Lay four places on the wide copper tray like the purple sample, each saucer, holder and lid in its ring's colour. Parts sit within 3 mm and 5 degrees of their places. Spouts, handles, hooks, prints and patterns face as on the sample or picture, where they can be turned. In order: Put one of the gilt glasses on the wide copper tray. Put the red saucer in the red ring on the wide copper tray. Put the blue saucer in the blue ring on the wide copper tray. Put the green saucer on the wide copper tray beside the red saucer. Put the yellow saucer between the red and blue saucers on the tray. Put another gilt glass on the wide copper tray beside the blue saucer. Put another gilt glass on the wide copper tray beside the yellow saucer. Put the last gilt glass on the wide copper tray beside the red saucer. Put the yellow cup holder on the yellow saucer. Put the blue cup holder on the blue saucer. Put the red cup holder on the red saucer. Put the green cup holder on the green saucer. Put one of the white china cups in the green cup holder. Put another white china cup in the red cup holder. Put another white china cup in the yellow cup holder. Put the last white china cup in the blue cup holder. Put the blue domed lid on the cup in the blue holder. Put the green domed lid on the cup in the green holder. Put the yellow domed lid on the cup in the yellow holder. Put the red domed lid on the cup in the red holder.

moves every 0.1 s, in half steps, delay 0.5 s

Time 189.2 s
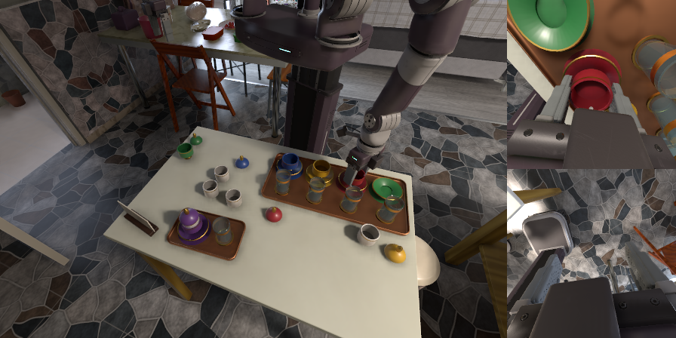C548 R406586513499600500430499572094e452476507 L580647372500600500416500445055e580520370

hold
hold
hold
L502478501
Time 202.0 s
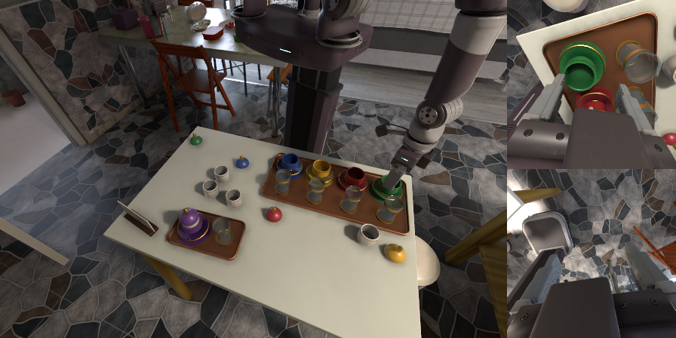C548 R406586513499600500430499572094e452476507 L600633358500600500427500432075e591509375

L452512431499520502500
L466516449499516502500
L480520469497512501500
L491514487
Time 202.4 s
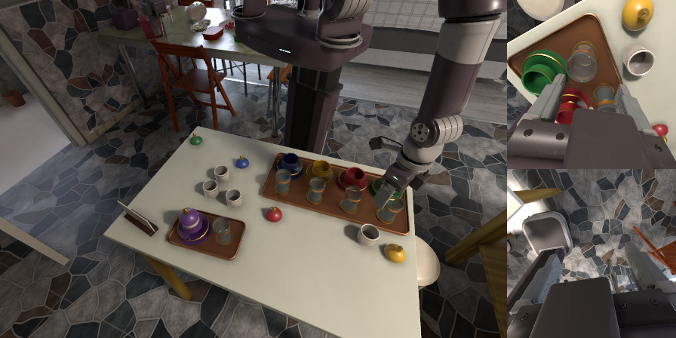C548 R406586513499600500430499571094e452476507 L588632341501600500416501445075e580511368

hold
hold
hold
L501522503500500500491
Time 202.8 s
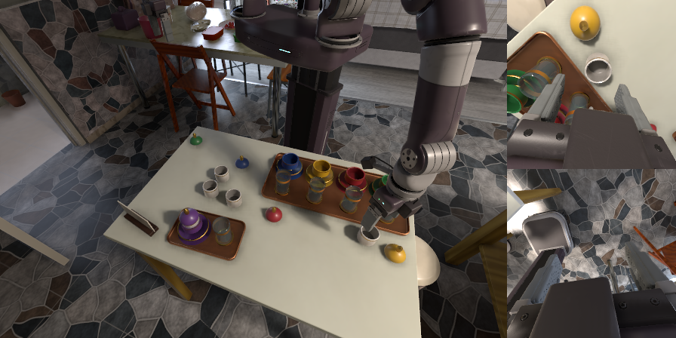C548 R406586513499600500430499572094e452476507 L578634326500600501409501458075e572518362

L501544503
L501546503
L501538503
L501530503
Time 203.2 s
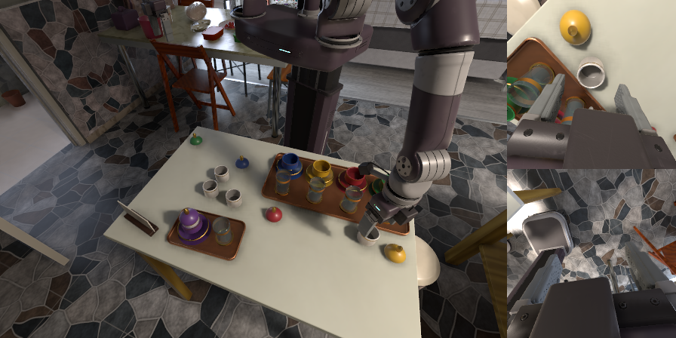C548 R406586513499600500430499572094e452476507 L577636324500600500408500460075e571521361

L501522503
L499510502
hold
hold
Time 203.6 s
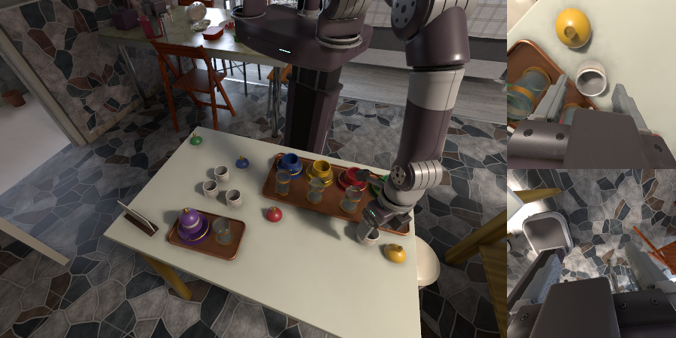C548 R406586513499600500430499572094e452476507 L577644324500600500408500460066e571527360

hold
L502498501500500500472
hold
hold
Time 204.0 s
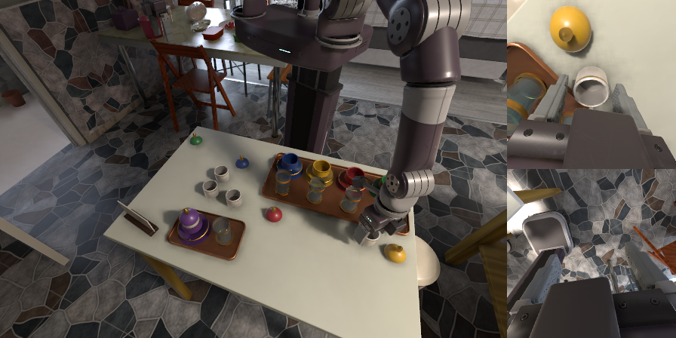C548 R406586513499600500430499572094e452476507 L577649324500600500408500460066e571532359

L501498503
hold
hold
hold
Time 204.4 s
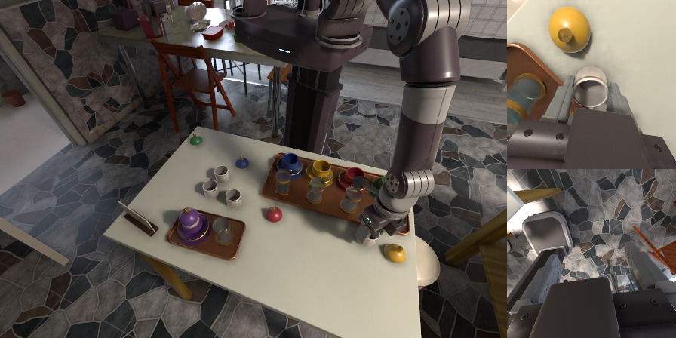C548 R406586513499600500430499572094e452476507 L577649324500600500408500460047e571532359

L501478503500498500500
L503454504500496500500
L508430511500492500500
L515416523500486500500
L526420540502484501500
L540432558502484501500
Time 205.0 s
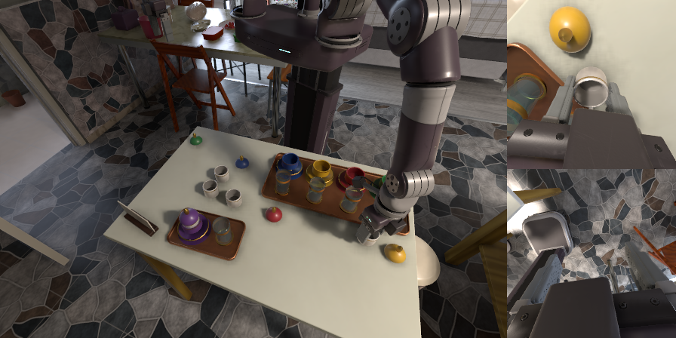C548 R406586513499600500430499572094e452476507 L577649324500600500408500460047e571532359

L549454572502484501500
L555474582502482501500
L559488586503482499500
L559498586503484499500
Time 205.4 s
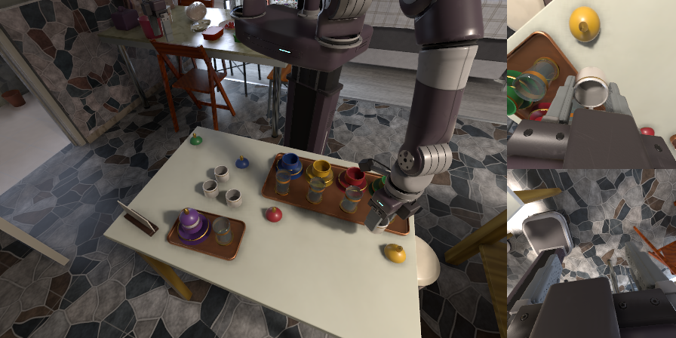C548 R406586513499600500430499572094e452476507 L579633327500600499412500453047e572519362

L556504585501484498500
L552508578501484498500
L541512561502488501500
L526512540500492500500
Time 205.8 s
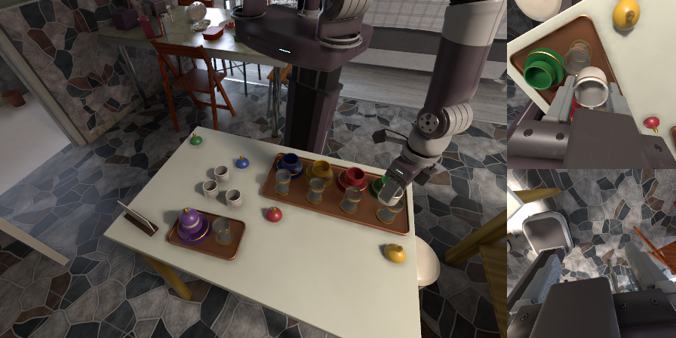C548 R406586513499600500430499572094e452476507 L590625343499600499418499442047e580505370

L513508522
hold
hold
hold
